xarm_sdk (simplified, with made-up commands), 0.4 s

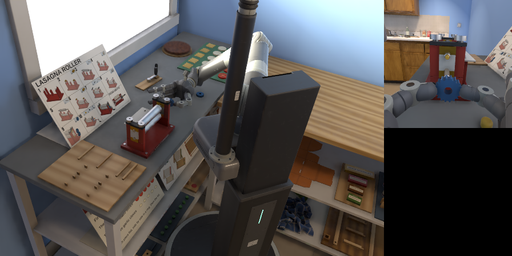R 443 156 940, -65 76 -1, 76 65 -1, 31, tips 0 -28 158, 30 104 173, 0 26 160, -30 99 175. Base. Camera -829 659 1870, 71 -35 -62, -39 -92 8
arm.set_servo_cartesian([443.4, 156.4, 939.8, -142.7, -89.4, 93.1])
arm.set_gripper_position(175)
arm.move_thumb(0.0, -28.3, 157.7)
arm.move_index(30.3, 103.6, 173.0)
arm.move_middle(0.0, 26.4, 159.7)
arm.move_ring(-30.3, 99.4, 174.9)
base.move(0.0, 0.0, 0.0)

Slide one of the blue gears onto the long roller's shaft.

arm.set_servo_cartesian([429.7, 168.1, 937.7, -115.4, -89.7, 65.8])
arm.set_gripper_position(94)
arm.move_thumb(0.0, -25.6, 156.7)
arm.move_index(30.3, 108.5, 169.3)
arm.move_middle(0.0, 20.5, 157.6)
arm.move_ring(-30.3, 99.8, 174.6)
base.move(0.2, 0.0, 0.0)
